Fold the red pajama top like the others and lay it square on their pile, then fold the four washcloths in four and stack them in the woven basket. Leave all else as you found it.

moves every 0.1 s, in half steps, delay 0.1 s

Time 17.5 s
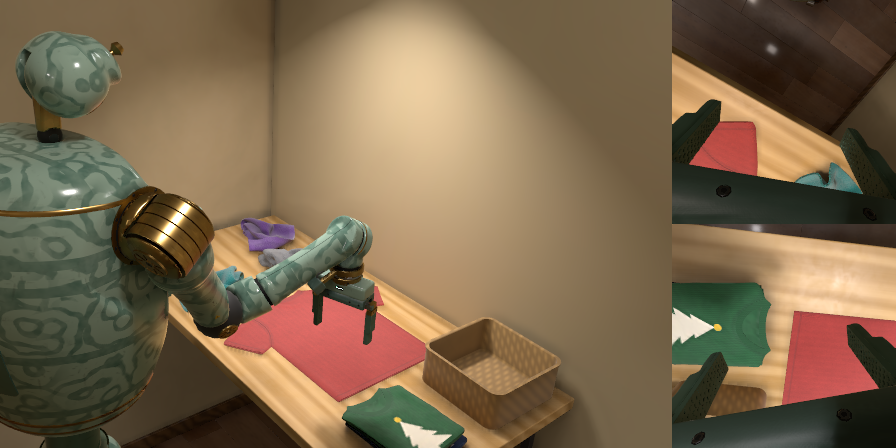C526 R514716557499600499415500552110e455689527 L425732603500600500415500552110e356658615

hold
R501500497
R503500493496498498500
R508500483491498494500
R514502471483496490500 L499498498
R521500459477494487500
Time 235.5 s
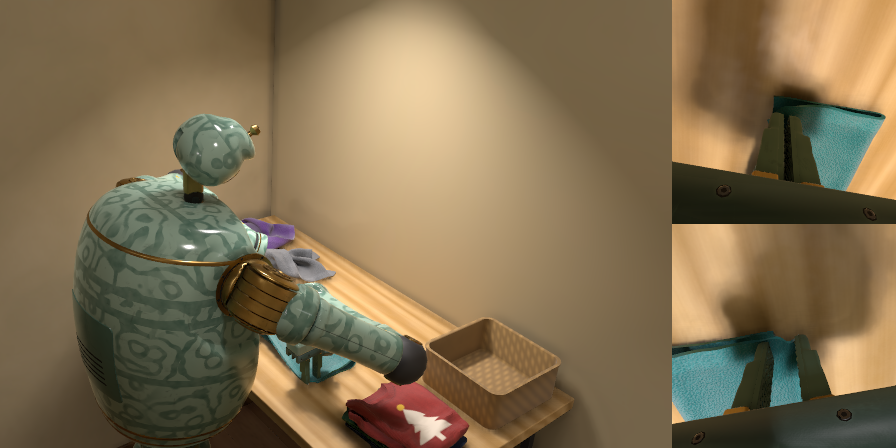C526 R502767585505600505423507437021e543709525 L464760634509599507577489563004e408689678

R499504498498500501494
R499504498498500501494
hold
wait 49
R499496498500500500500 L503496501
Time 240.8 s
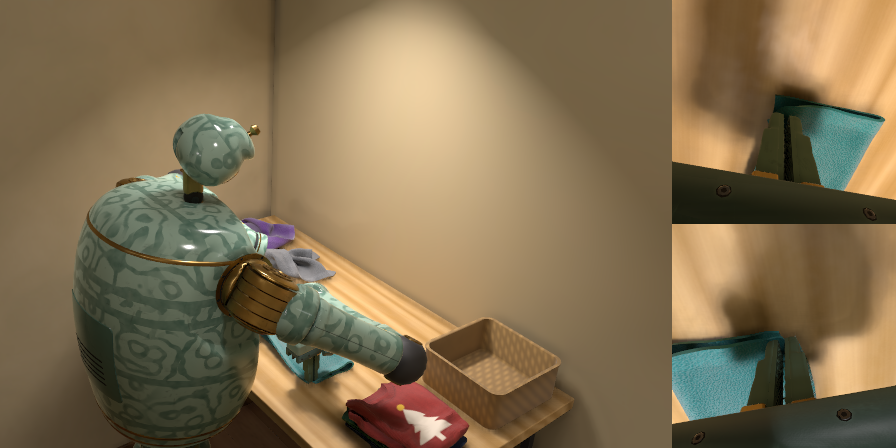C526 R502767585505600505423507436004e543709525 L464760634509599507577489563004e408689678

R499486498 L504492502502500499500
R501478502501500497495 L505490504
R505472504 L506490505502500496500
R506472505502500496500 L507490507502500496500
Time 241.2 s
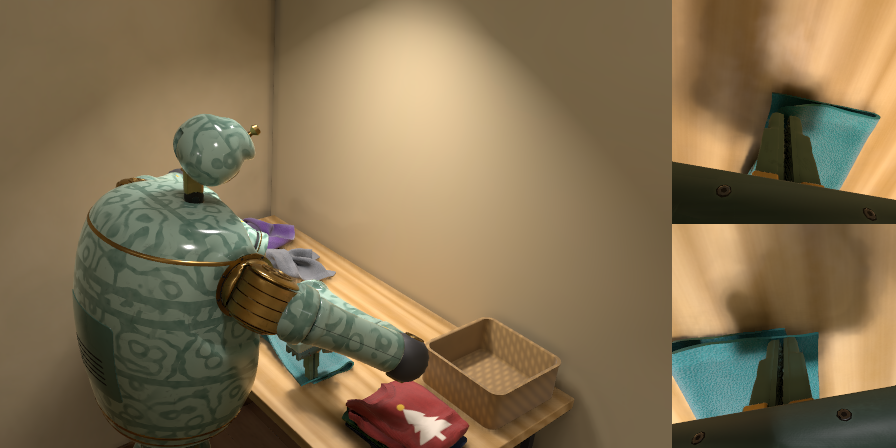C526 R502765585506600505423508436000e544708526 L465759635509599508577488563004e408689678

R506478505504500495500 L506490505502500496500
R504490502 L504494502
hold
hold
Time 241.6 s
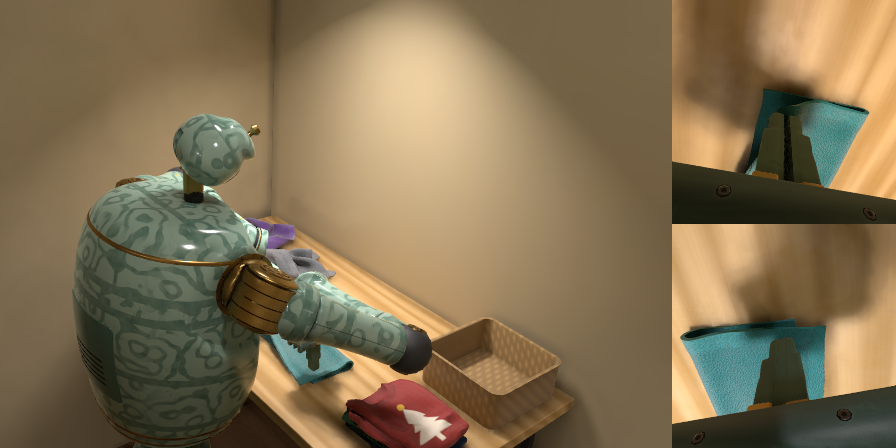C526 R503760586509599507424511436000e545705527 L467757636512599509576485563004e408688678

R492500498498500501538 L499502498
R486500497496500505500 L498506497
R484504499495500506500 L495510496
R486508497495500506500 L494512495
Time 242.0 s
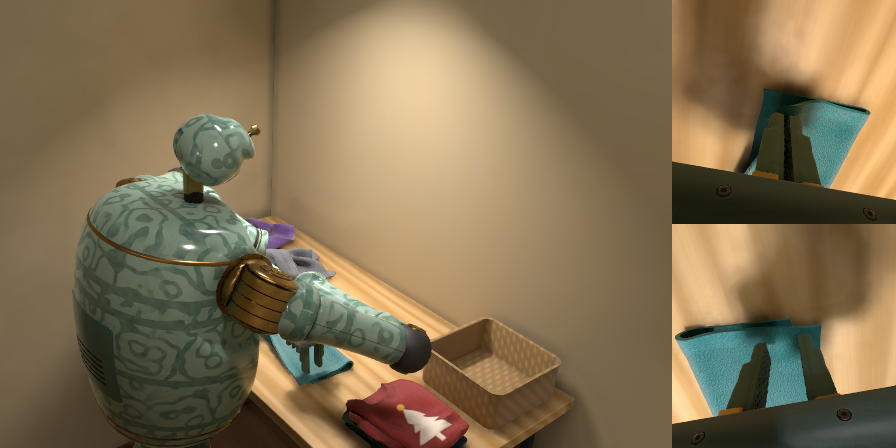C526 R502760586507600505423509436038e545705528 L466758636512599509576485563004e408688678

R489514498498500504500 L495512493
R493518497 L495512493498500501500
R496520498 L497510495
R499518498 L498506497
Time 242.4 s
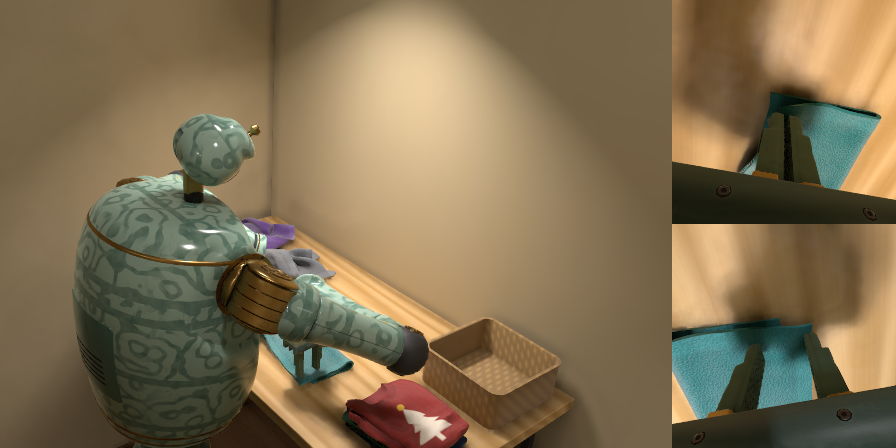C526 R499763586504600503423505436038e544707528 L465761634511599509576486563004e408690677

R499512498
L499500498
L499500498
hold
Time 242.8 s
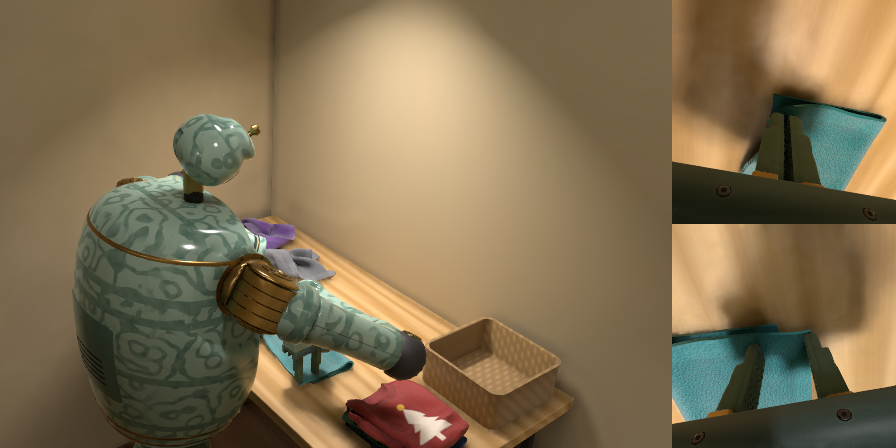C526 R499766586504600503423505436038e543709528 L465762634511599509576486563004e408691677

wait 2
R500500500
R500502500
R500504500
R500506500
R499506498
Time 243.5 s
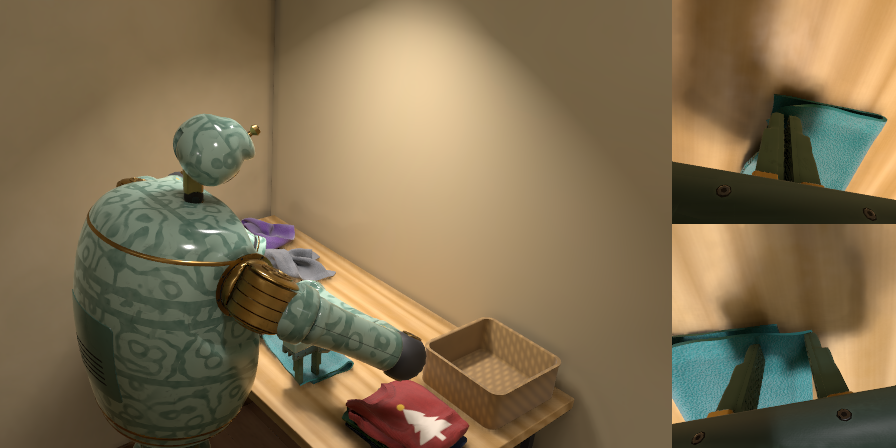C526 R499767586504600503423505436038e543709527 L465762634511599509576486563004e408691677

R499506498
hold
hold
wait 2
R500504500498500501490
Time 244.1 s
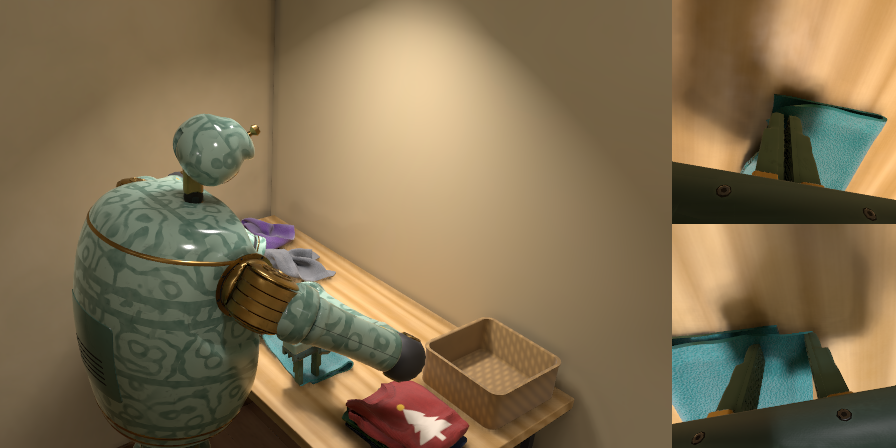C526 R499767586505600504423506436038e543709527 L465762634511599509576486563004e408691677

R500504500498500501490
R499504498500500500490
R498504497500500500490
R498506497498500501490
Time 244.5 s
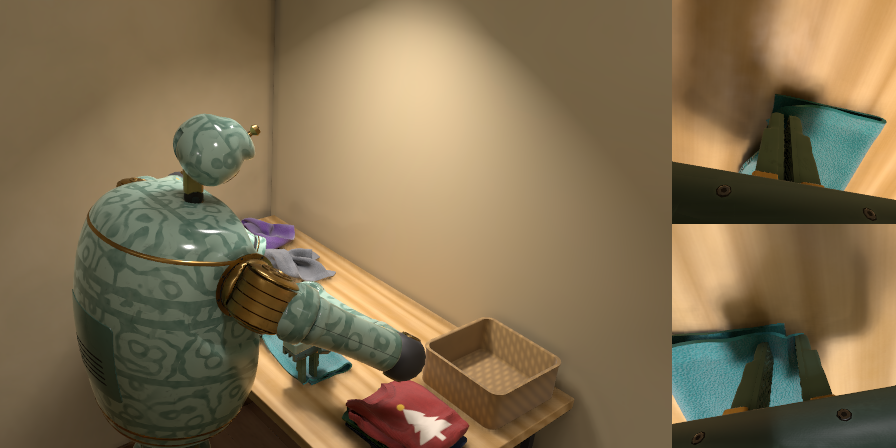C526 R500767586505600504423506436019e543709527 L465762634511599509576486563004e408691677

R498506497498500501490
R499504498499500503493
R499506498498500501494
hold
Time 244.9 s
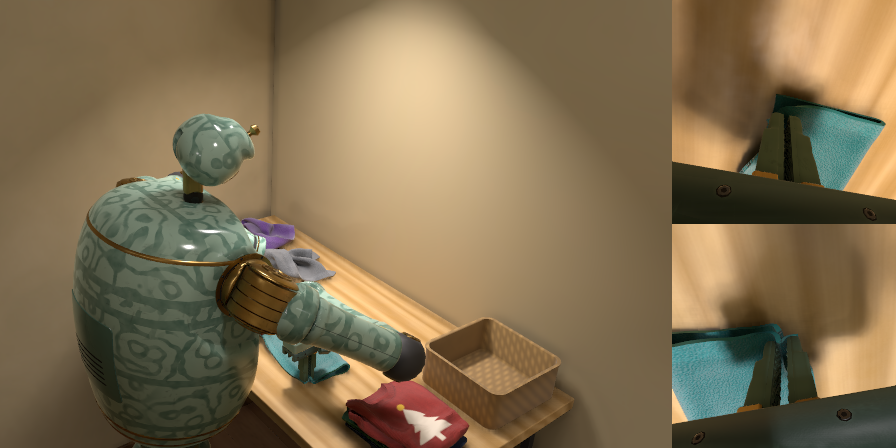C526 R499767586504600504423505436006e543709527 L465762634511599509576486563004e408691677

R502504499500500500500
hold
hold
R499506498
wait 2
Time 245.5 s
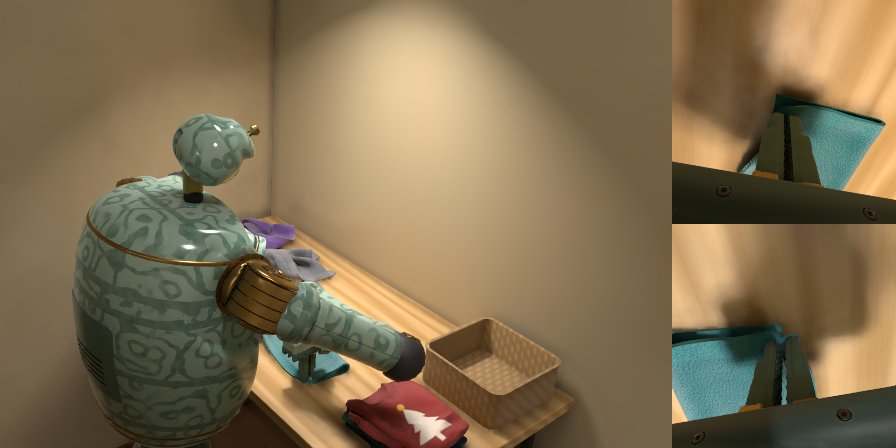C526 R499767586504600504423506436006e543709527 L465762634511599509576486563004e408691677

hold
hold
R502504499
hold
hold
hold
R500506500
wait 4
R501504497
hold
R500506500500500500490
hold
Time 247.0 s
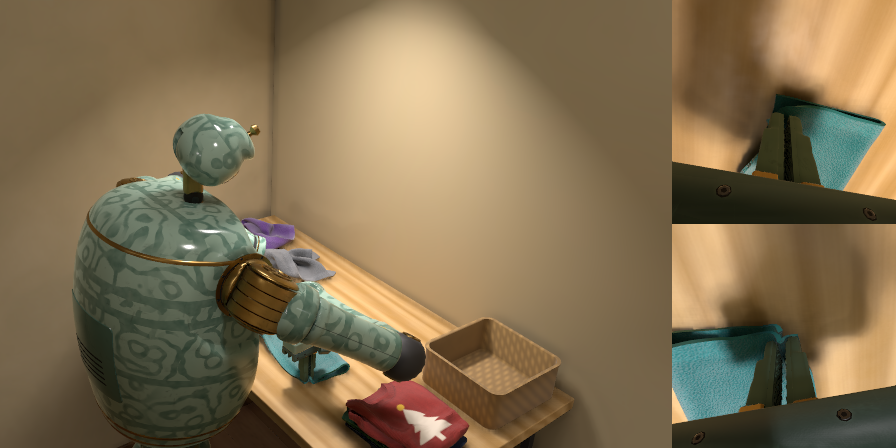C526 R499767586504600504423505436006e543709527 L465762634511599509576486563004e408691677

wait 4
R502504499
hold
hold
hold
R502496499 L501496502
R503488498501502497500 L501492502501500502500
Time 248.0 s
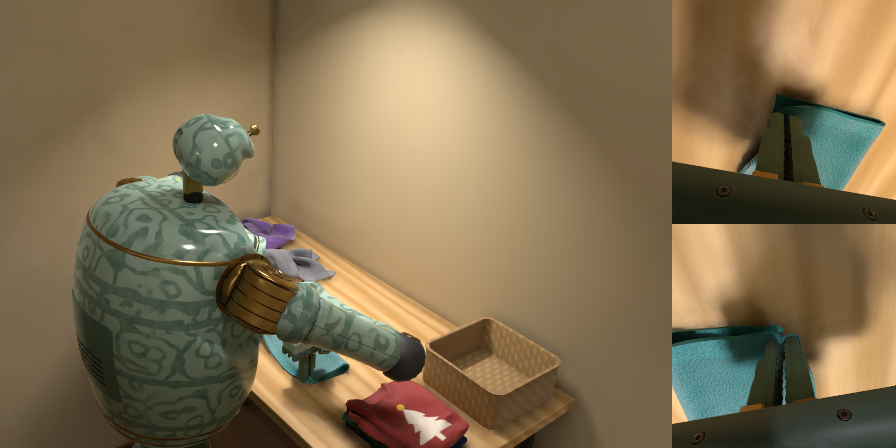C526 R499767586504600504423505436005e543709527 L465762634511599509576486563004e408691677

R506480501 L502486503
R507472503502500496500 L503484505
R509472506504500495500 L506486505502500499500
R513474508505500494500 L506486505503500498500
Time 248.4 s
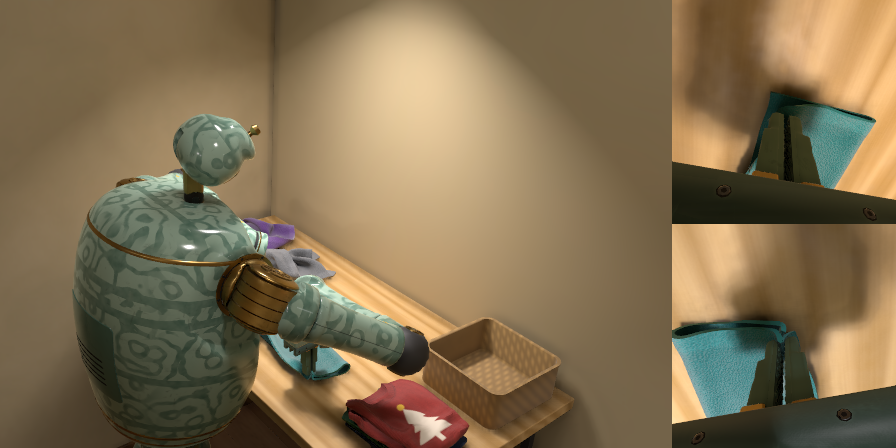C526 R501762586507600505423509436004e544706528 L466759635510599509576486563004e408689678

R518476512504500492500 L509486506
R522480514506500491500 L510488508502500496500
R521486513505500494500 L507490507
R517488510504500495500 L506492505
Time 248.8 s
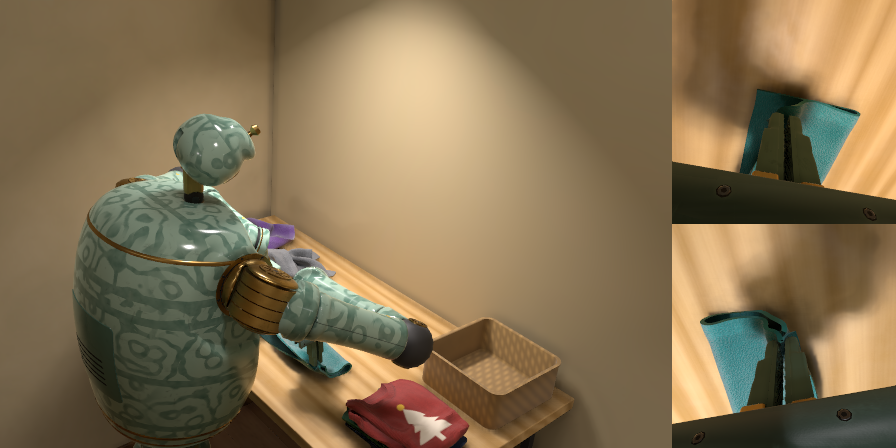C526 R505758589512599509424515437004e546703529 L468756637513599511576483563004e409687678

R509494506
R502498503502500499500
hold
R499500498
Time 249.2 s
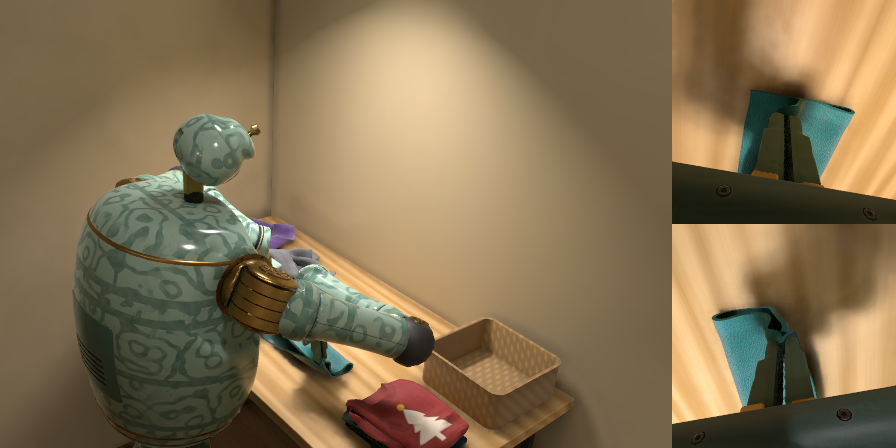C526 R507756590514598511424517437004e546701529 L469756637513599511576483563004e409687678

hold
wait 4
R499504498 L500504500503500498500
R499510498 L503508501505500494500
R501514497502500499500 L503512501506502491500
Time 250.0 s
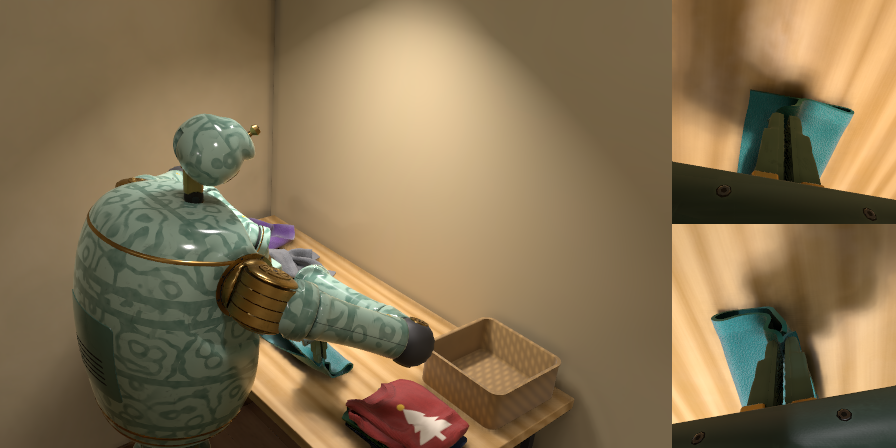C526 R506757590514599511424517437004e546702529 L469756637513598512576482563004e409687678

R501516497503500498500 L501516502508502490500
R498516497 L502518503509500489500
R496516498502500499500 L504518502509500489500
R499516498 L504516502509500489500
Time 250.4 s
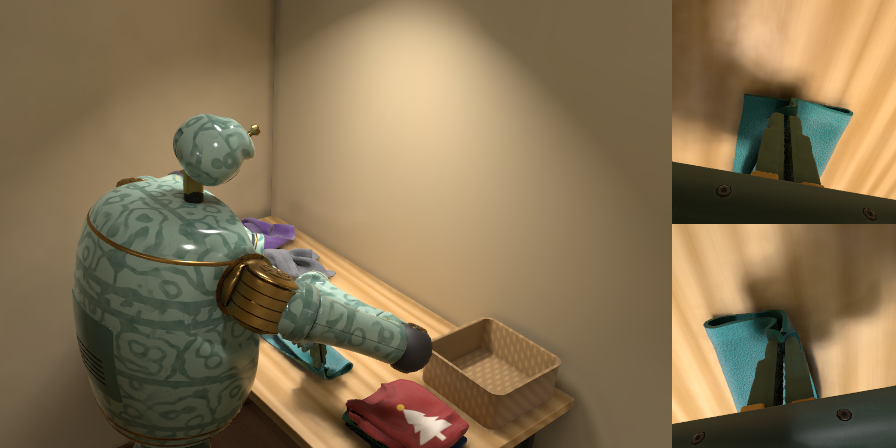C526 R506761590514598512424519437004e545704527 L469760638520596517574473561004e407691677

R499516498502500499500 L503514501509500489500
R499514498502500496500 L502512499509500492500
R499510498 L500510500505500494500
hold
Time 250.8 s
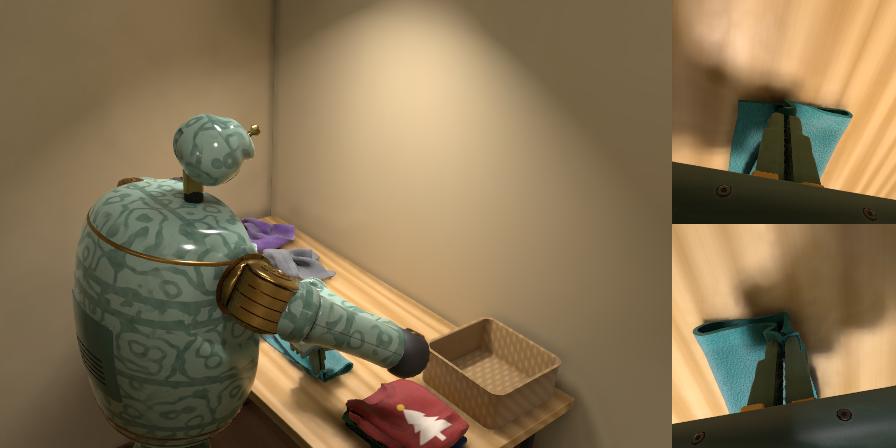C526 R506764589516598513425520438004e544707527 L470763638528593524572464559003e407695676

hold
hold
hold
R500500500500500500536 L500500500500500500532
hold
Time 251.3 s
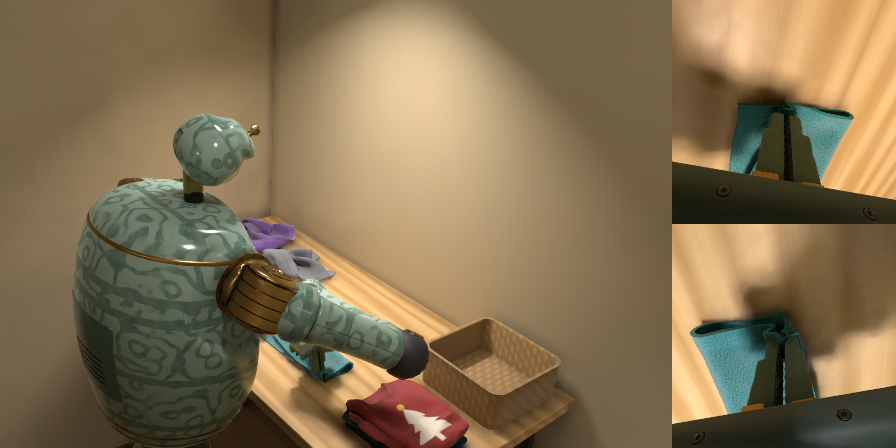C526 R506765589516598513425521438004e544707527 L470764638529593524571462559003e406695676

hold
R499500498 L500498500
hold
hold
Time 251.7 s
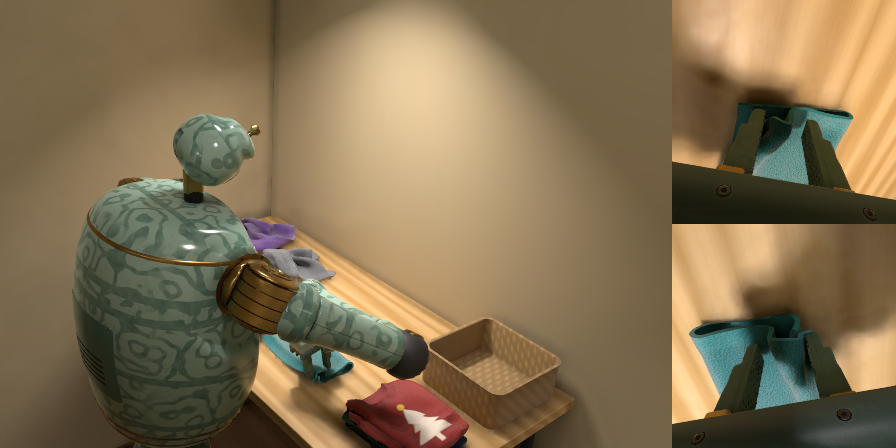C526 R506765589516598513425521438040e544707527 L470764638529593524571462559035e406695676

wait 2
R500496500
R500486500499500503500 L499494498
R499474498498498504500 L499486498
R499468498498496504500 L499480498
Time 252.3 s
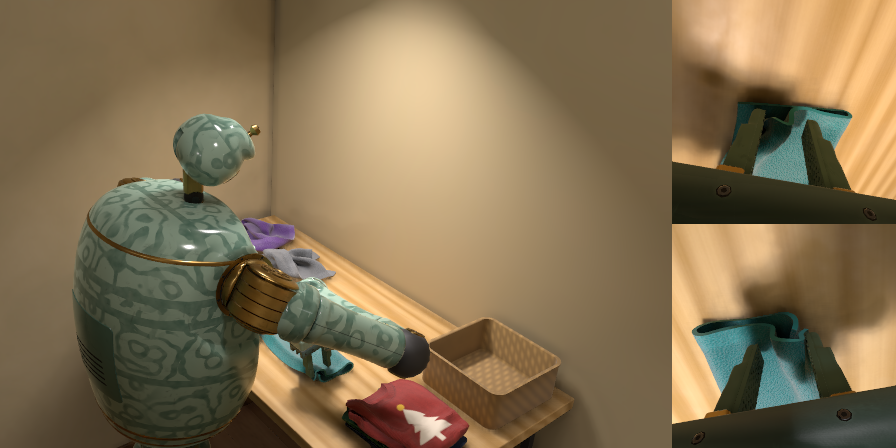C526 R506763589515598513425519437040e544707527 L470763638529593524571462559035e406695676

R500468500497494502500 L499478498
R500472500495486503500 L499474498499502503500
R497478499495478503500e503492501 L497470499496502505500
R497482499497474502500 L497468499493504507500
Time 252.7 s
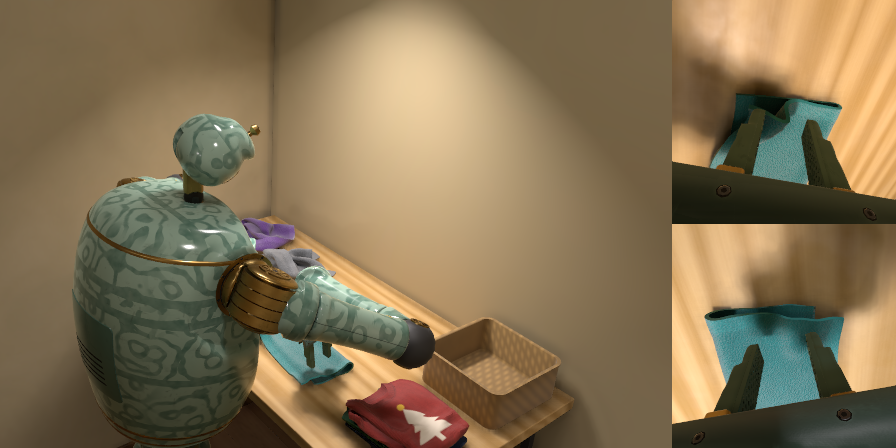C526 R506756589511599511430516431040e546702528 L470758638528593523572464559035e406692677

R496482498497472502500 L497468499492506510500
R497482499494472502500 L496468501493506512500
R497484499494474502500 L495468503493506512500
R497486499497474502500 L496468505492506510500
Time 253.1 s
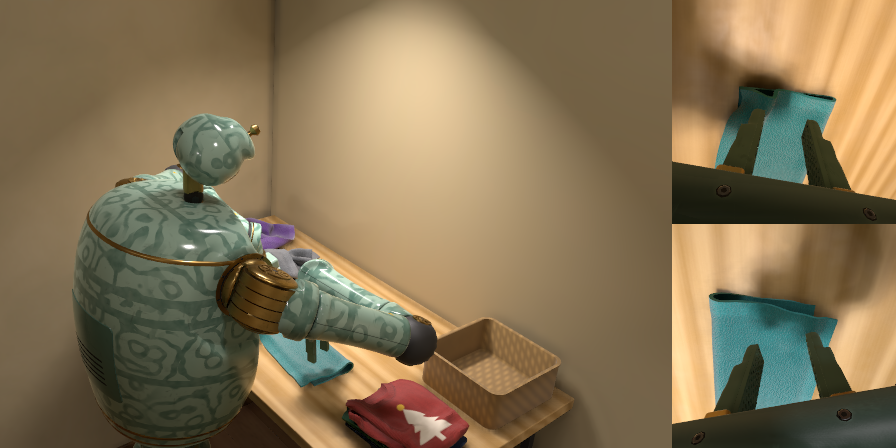C526 R505753589508599509446511417040e547700528 L469751638521596517577473557035e406686678

R496486498497472502500 L495468506492506510500
R493488497495472503500 L495470506493506512500
R494490499494472502500 L494470509493506512500
R494492499494472502500 L495470511492506510500
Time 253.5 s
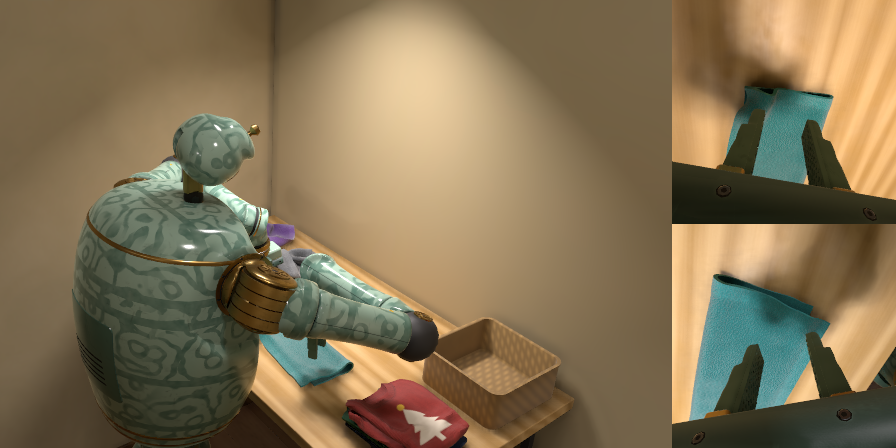C526 R504750589504600506464507407040e548698529 L468744640514598511582482555035e405680679

R493494497495474503500 L493472512492504510500
R494494499497474502500 L493472512493504512500
R496496498497474502500 L493474512493506512500
R496496498497478502500 L495478513494504509500
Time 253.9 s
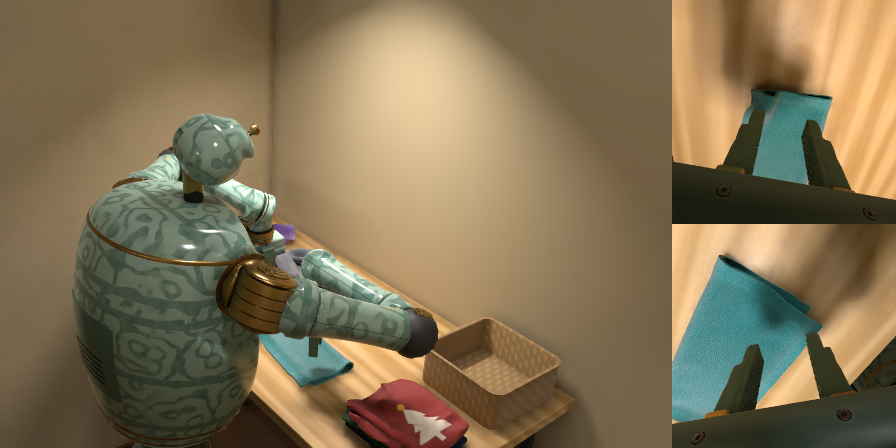C526 R503749589501600503485503401040e548697530 L467737642506600505585492552035e404675680

R493498497497482502500e496508505 L496482512495504506500
R494498499498486501500 L497486509496504505500
R496500498498490501500 L497488507496502505500
R499500498500494500500
